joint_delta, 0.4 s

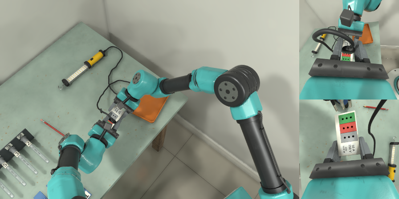R joints -5 51 95 -137 -38 -153, 690 28 125, 3 71 -70, 84 36 41, 50. L joints 1 35 105 93 45 10, 632 76 214, 50 -83 -24, -82 -36 -44, 34. Camera 210 231 1240, 36 -28 -89, -58 -82 3

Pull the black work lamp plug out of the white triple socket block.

R520570394418367664490 L509454513400442626466
